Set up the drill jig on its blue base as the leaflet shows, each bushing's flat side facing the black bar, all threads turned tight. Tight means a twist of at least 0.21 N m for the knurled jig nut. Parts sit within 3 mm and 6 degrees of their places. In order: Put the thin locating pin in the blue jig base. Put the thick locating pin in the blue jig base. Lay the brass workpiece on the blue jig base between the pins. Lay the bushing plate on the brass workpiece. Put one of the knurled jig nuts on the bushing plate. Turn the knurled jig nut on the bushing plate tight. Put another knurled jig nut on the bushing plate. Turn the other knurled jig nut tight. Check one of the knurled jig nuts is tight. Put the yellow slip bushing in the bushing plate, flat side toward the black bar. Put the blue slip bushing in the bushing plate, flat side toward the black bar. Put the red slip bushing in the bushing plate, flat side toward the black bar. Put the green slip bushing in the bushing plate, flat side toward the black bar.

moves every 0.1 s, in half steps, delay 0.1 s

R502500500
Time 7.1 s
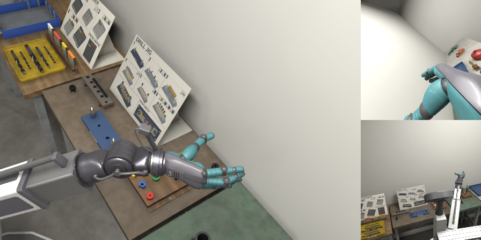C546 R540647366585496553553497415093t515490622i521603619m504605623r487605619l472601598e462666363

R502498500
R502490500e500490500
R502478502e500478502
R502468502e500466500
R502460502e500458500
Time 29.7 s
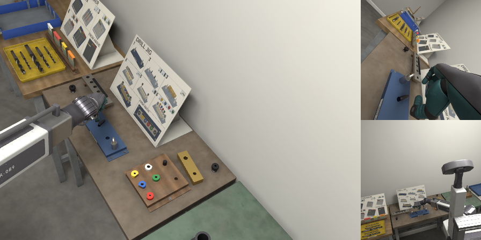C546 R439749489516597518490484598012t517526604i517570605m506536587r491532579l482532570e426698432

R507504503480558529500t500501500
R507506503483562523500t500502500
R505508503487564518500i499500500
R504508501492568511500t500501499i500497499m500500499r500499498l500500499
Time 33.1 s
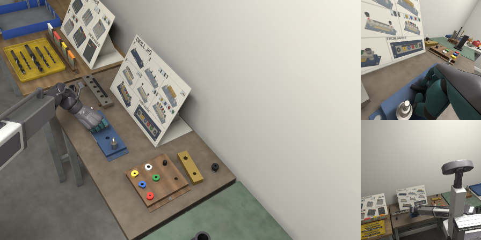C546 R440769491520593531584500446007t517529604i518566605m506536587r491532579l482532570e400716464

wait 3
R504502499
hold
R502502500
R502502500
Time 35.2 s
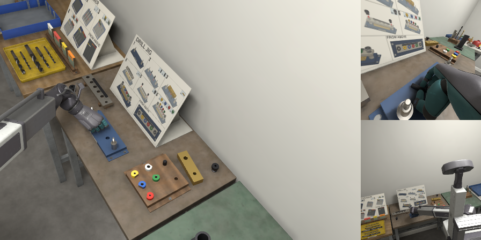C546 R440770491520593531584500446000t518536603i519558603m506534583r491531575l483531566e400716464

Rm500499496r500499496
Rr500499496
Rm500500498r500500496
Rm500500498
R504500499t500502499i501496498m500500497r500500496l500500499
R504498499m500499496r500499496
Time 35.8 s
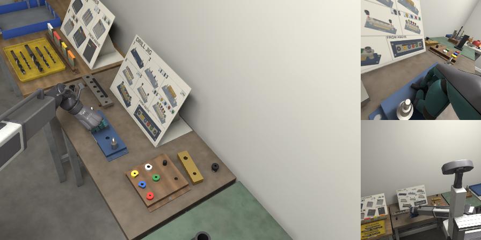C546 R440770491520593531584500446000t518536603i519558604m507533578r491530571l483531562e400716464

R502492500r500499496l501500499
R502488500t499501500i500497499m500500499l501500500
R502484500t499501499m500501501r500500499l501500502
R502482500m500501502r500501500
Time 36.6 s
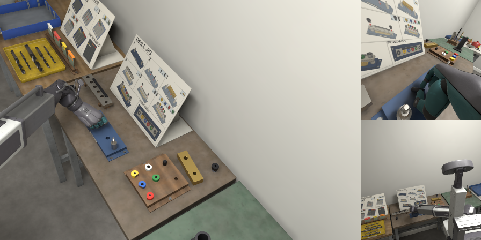C546 R440764491520593531584500446000t518538603i519555603m507533577r492530570l483531562e400711464

R502486500t500502499i500498499
hold
R502498500t500503499i500498499r500500498
Ri500498499m500500499l501500500
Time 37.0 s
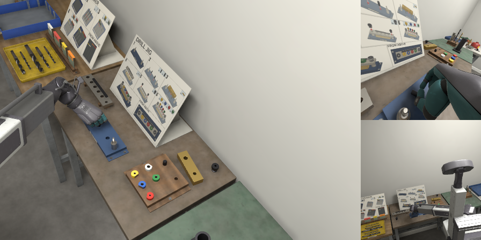C546 R440762491520593531584500446000t517541602i520553602m507533577r492530570l482531562e400709464

Rt500503500i500498499m500500498r500500497l501500499
R502500500496500503500t501500500i500500499m500500499r500499499l501500500
R502498500491500505500t500495501i499506502m500501503r499500503l500501504
R502496500487500508500t500492500i498512503m500503506r499501507l500501505
R502494500487500510500t500490502i498512503m500503509r499501507
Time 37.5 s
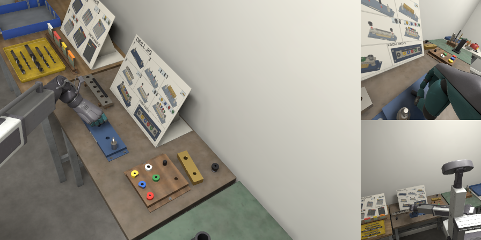C546 R440762491517595526584499446000t518537603i519559603m507534580r491530573l482531565e401708466

R502494500489500508500t500492503m500501506
R502498500491500505500t500496501m499501504r500501502l500501505
Rr500501501
Rl500501502
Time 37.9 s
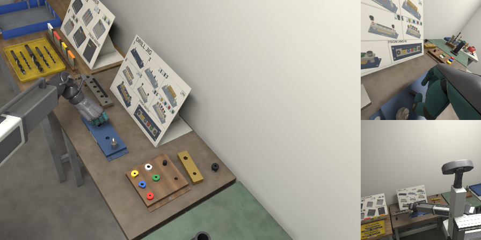C546 R439761491513597520584500446007t518530604i518566605m506536586r491531578l482532569e403707469

Rm500500501l500501502
R502498500
Rl500500501
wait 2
R499510496500504500500
R499520492500506500500
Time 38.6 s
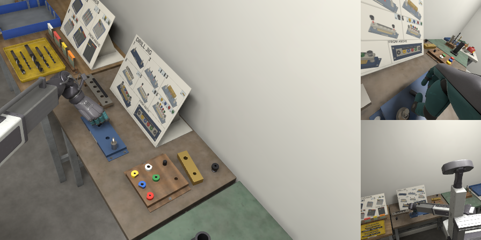C546 R439762491514597520584499446007t518529604i518566605m506536587r491532579l482532570e402707469

R496526490500506502500
R499526492500504502500
R499524496
R502520498500502500500
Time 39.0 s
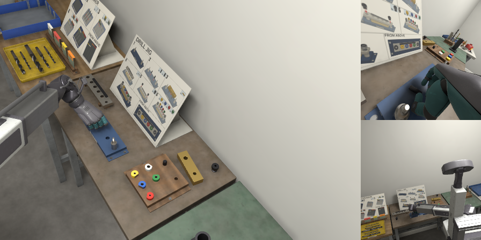C546 R438767489514597520582500443007t518529604i518566605m506536587r491532579l482532570e402712468

R502516498
R502512500
R502506500
hold
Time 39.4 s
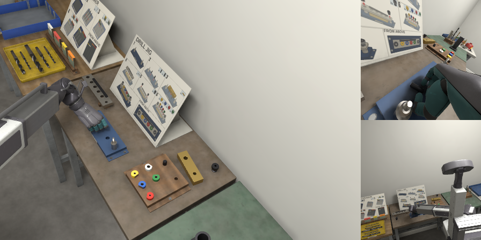C546 R438770489514597520582500442007t518529604i518566605m506536587r491532579l482532570e402714469

hold
hold
R502500500
R502502500
hold
R502502500
hold
hold
Rt500499500
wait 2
Ri500500501
R504500501
R507498507504500497500
R510500513506500497500
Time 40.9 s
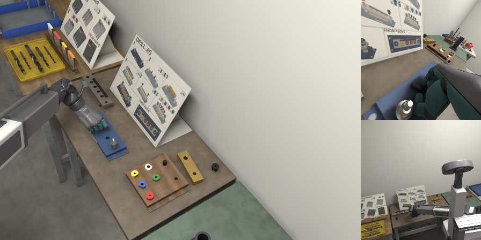C546 R439770489514597520582500442007t518529604i518566605m506536587r491532579l482532570e402714469

R507500509
hold
R504502499i499501500
hold
R502502500
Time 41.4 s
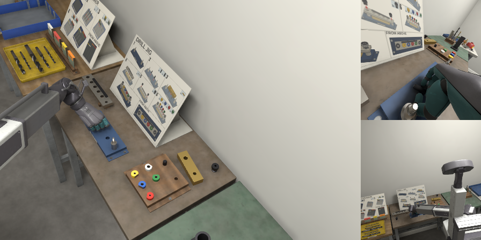C546 R440770491515596522582500443007t517529604i518566605m506536587r491532579l482532570e403714470

R502502500
Ri499502501
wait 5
Ri499503502
Rt501500500
hold
hold
R502500500t500502500i500500501
Rt500505500i501496500
R502502500i501495499
Ri501495499
Rt500502500i500495499
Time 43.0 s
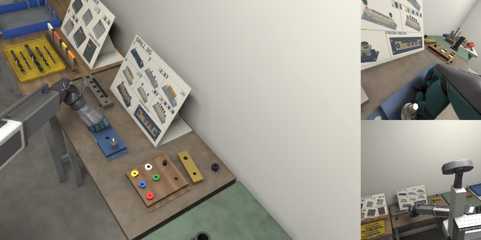C546 R440770491515596522582500443001t518533604i519562605m506536587r491532579l482532570e402715470

Ri500495499
Rt500502500i501495499
Rt500499499i500499499
Rt500502498i500498498m500499497r500499496l501500498
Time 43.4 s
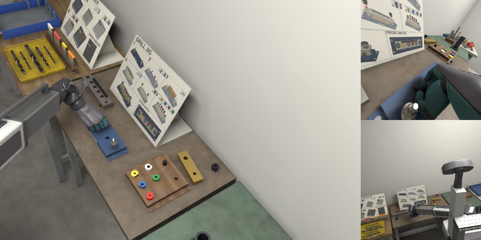C546 R440770491515596522582500442000t518535604i519558604m506536587r491532579l482532570e402714470

Rm500498496l501499496
R502502500t500504499i501496499m500498496r500499496
Ri501496498m500498496r500499496l501499496
R504502499m500498496r500499496l501500496
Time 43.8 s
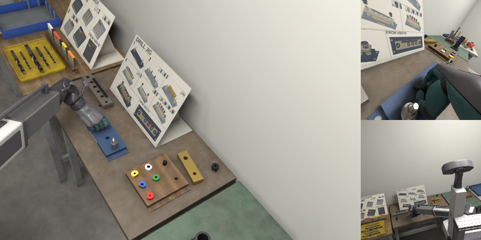C546 R440770491515596522582500442000t518536603i519558604m506535583r491531575l483531566e402715470

Rm500499496r500499496l501500496
Rm501499496r500499496l501500497
R502502500m501499496r500499496l501500497
Rm500499496r500499496
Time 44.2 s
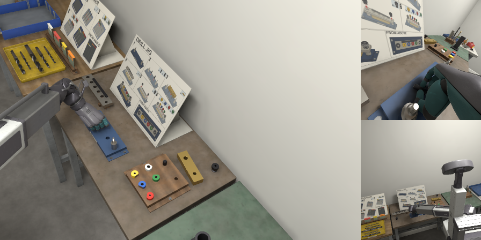C546 R440770491515596522582500443000t518537603i519558604m507533578r491529570l483531561e403715470

Rm500500496r500499496
hold
hold
R501502496
R499502494
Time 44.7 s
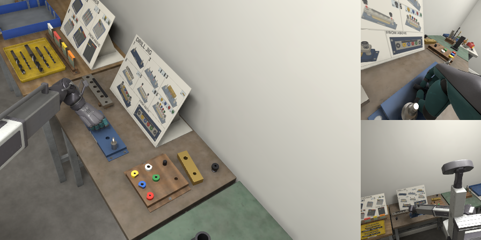C546 R440770491515596522582500443000t518537603i519558604m507533573r492528568l483531559e402715470

R496502490r500501498l500500501
R494502487l500500502
R491502483i500496499m500500501
R491502481500502500500
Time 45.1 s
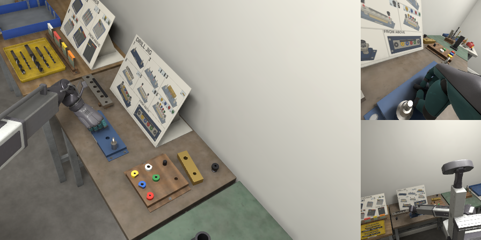C546 R438770489515596522582500442000t518537603i519558604m507533574r492529567l483531559e401715467

R489502481500508500500
R489502481500516500500
R489502479500524500500
R487502480500528500500
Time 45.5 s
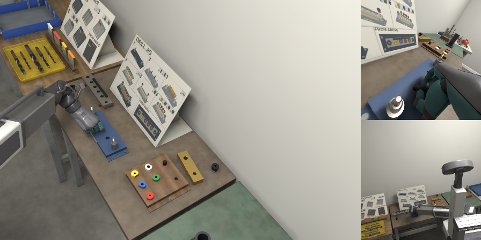C546 R436770485518596521576500435000t518537604i519558604m507533574r492529567l483531559e399715467

R487502482500530500500
R489502483500526500500
R492502485500520502500
R494502487498512502500
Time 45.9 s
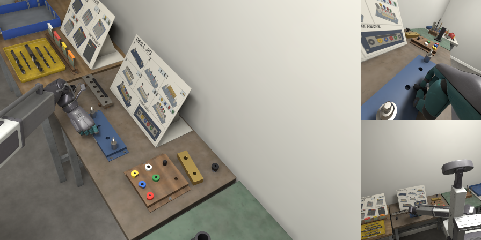C546 R433770482522596518563500422000t518537604i519558604m507533574r492529567l483531559e398715468

R496502490498506500500
R497502492t500501499i501496498m500500501r500500499l501500502
R499502494500502500500
hold
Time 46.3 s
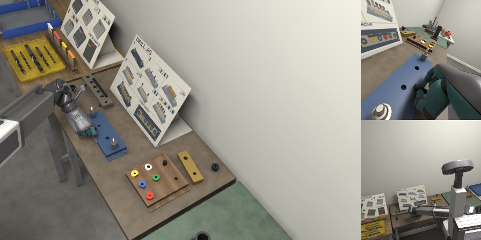C546 R432770480522596516561500420000t518537604i519558604m507533575r492529568l483531560e397715468

R502502500
hold
hold
Ri500497498r500500499
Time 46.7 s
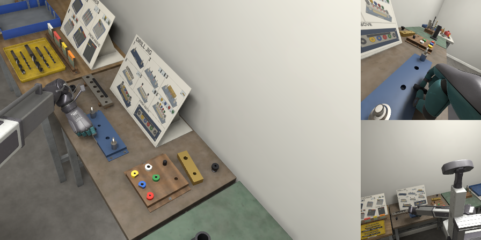C546 R432770480522596516560500420000t519537604i519558604m507533575r492529568l483531560e397715468

Rt500500499i500499500r500500499l500500501
Rt500499500i500501500r500500499l500500499
Rr500500499l501500500
Rt500499500i500501500r499500500l501500500
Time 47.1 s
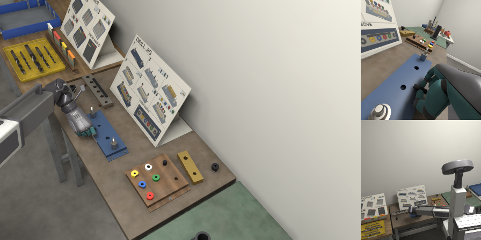C546 R432770480522596516560500420000t519536603i519559604m507533575r492529568l483531559e397715468

Rt500498500r499500500l500500501
Rt500496502i499503501r499500500
Rt499492501i499508502m500501503r500500503l500500502
R502500500t498491502i498510502m500500505r500502504l500501506
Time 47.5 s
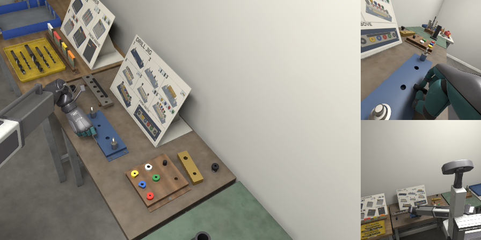C546 R432770480522596516560500420000t519532604i519562604m507533576r491529569l482530560e397715468

Rt498491502i498509501m499500506r500502505
Rt499495500i499507501m499501506r500502504l500501503
Ri499505501m500501503r500501503l500501502
Rt500499500i500502501m500503505r500500504l500501506
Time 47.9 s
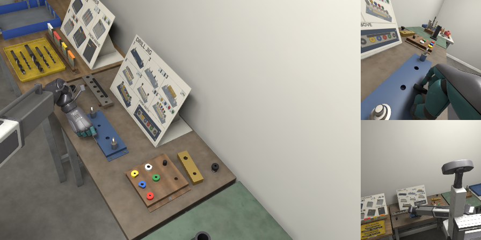C546 R432770480522596516560500420012t517525604i517569605m506534583r492531575l482532565e397715468

Rt500503500i500497500m500502502r500499502l500500504
Rt500504499m500500498r500499497l501500499
Rm500498496r500499496l501499496
Rt500503499i500498499m500498496r500499496
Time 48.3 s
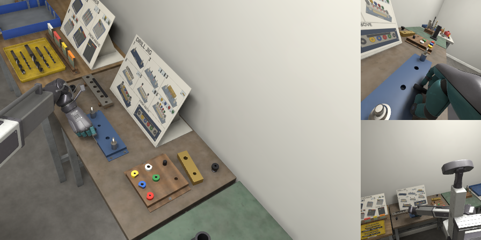C546 R432770480522596516560499420007t517528603i518567604m507534582r492530574l482531566e397715468

R502500500i500498500m500499496r500499496l501500496
Ri500498500m500499496r500499496l501500497
Rt500499501i499501501m500503506r500501503l500501506
R502496498i499502501r500501503
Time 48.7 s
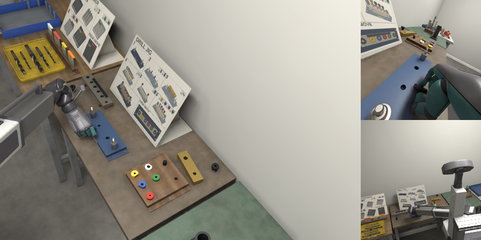C546 R432770480522596516560499420005t517530603i518565604m507533580r492530572l483531564e397715468

R502492498i499503501r500501503l499501506
R502484500m499501503r499501503
R500466498503500495500i500500501l500501502
R497452496509500491500i500499500m500500501
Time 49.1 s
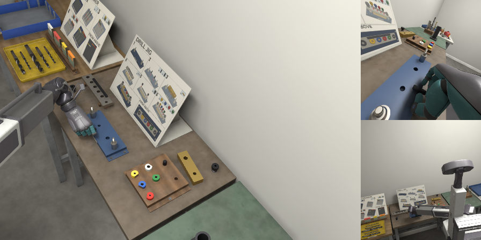C546 R432766480523596517560499420008t517529604i517568605m506536587r491531578l481532570e397712468

R495450493515502481500
R493454493519504477500
R489464494520502475500
R491474493518502475500
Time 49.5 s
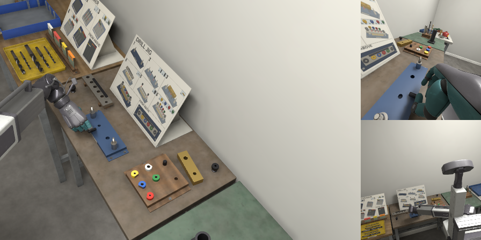C546 R430756479537589527559500419008t517529604i518567605m506536587r491532578l481532570e390707462

R495486495514502484500
hold
hold
hold
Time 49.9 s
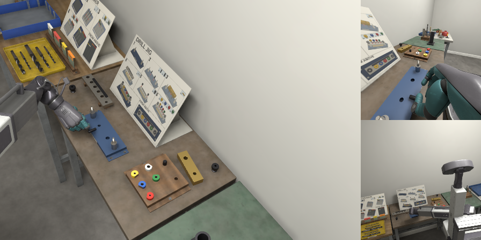C546 R429755479544584532558501419008t517529604i518567605m507536587r491532578l481532570e387707459

Rt501499502i500501502
Rt501494507i498509509
Rt500481515i497524514
Rt498472516i497531510
Rt496473510i500523504
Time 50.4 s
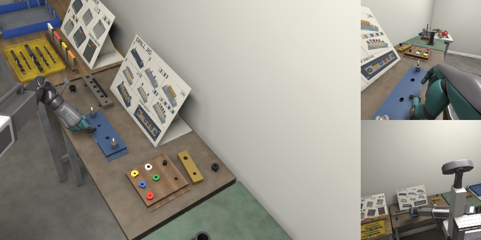C546 R429755479544584532558501419045t517505621i514595620m506536587r491532578l481532570e387707459

Rt499482503
Rt500490500
Rt501494500i501503499
Rt499496500i500503499
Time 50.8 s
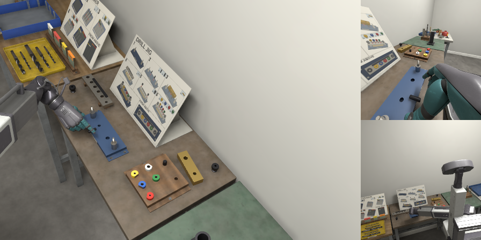C546 R429755479544584532558501419062t516492622i516601619m506536587r491532578l481532570e387707459

Rt499504500i500499500
R502500500498500498500t499509500i499495502
Rt500511500i500491503
R502502500t500511500i500492502
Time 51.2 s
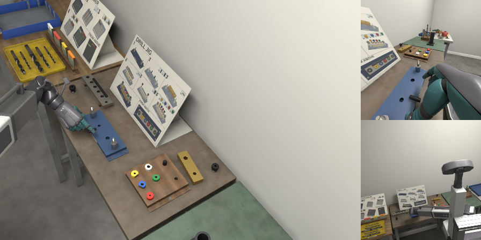C546 R429755479545584531558499419051t515500622i515596621m506536587r491532578l481532570e386707460

Rt500511500i500492502
R504504499t500511500i500492502
R502506500t500509500i500492502
R502506500i500491501
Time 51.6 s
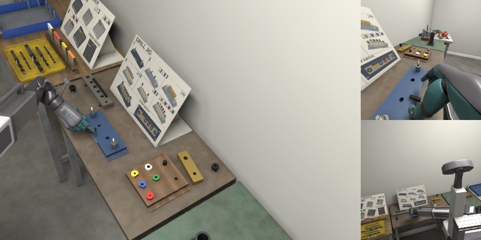C546 R430755479545584531558499419035t515512622i515587623m506536587r491532578l481532570e386708460

R502506498t500504500i500490501
R504506497t500504500i500489500
R502506500t500504500i500491500
R502508500t500506500i500494500
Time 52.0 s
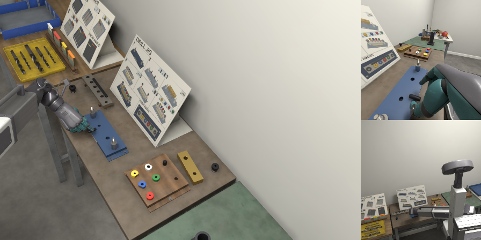C546 R430757479545584531558499419023t515517622i516574623m506536587r491532578l481532570e386709460

R502508500t500506500i500493500
R504508499t500507500i500493500
R502506500t500504500
R502506500t500505500
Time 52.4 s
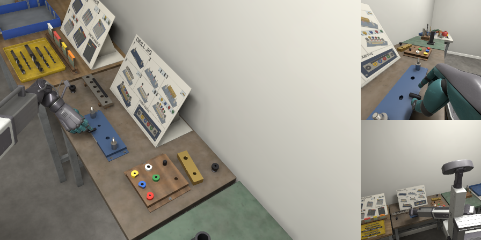C546 R430758479545584531558499419012t515524622i516567623m506536587r491532578l481532570e386711460

R502506500t500501499i500499500
R502506500t500506498i500494499m500499498r500499498l501500499
R502506500t500503500i499500500m499500500r500500499l501500500
R502506500
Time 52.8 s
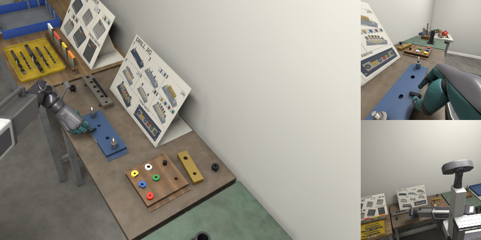C546 R429760479545584531558499419005t516529621i516563622m506536586r491531578l482532570e386712460

R504506497m500501501
R504506497i500501500
hold
R502504500
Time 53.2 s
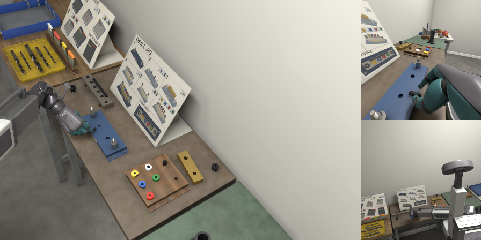C546 R430761479545584531558499419007t516529622i515566623m506536587r491532578l482532570e387713460

hold
hold
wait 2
R502506498500498502500
R501512496502496502500
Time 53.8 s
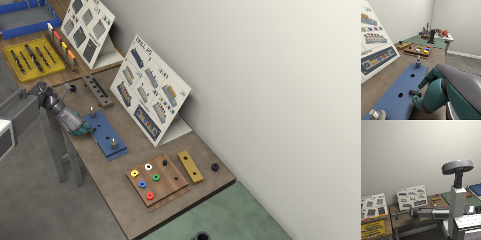C546 R430761479544584531558499419007t516529622i515566623m506537587r491532578l482532570e387713460

R501516496502496500500
R501516496500496500500
R502514498
R504512499
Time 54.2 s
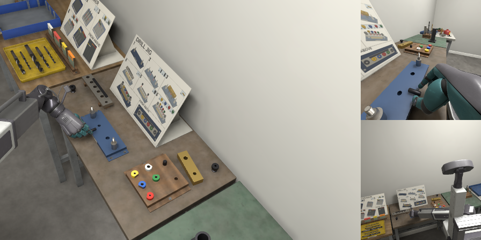C546 R429765478543584533561500421007t516529622i515566623m506537587r491532578l482532570e386716458

R504508499
R502504500
R502504500t499502500i500502500
Rt499505500i500498500
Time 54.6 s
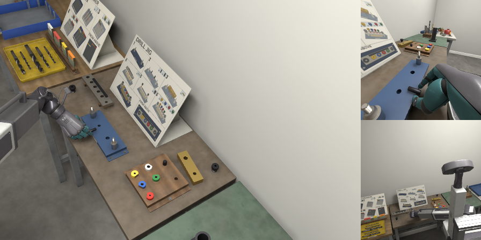C546 R429766478543584533561500421007t516530622i515566623m506537587r491532578l482532570e386717458

Rt499505500i501495500
Rt499506500i501493499
Ri500498500
Ri500497499
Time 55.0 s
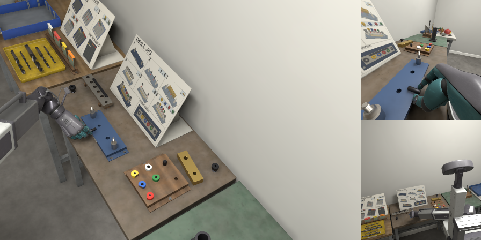C546 R429766478543584533561500421000t516533623i516561622m506537587r491532578l482532570e386717458

Rt499505498i500497499m500499499
Rt500511495i501490497m500498496r500499496l501500497
Rt501517493i502485496l502499496
Ri503484495m500498496r500499496
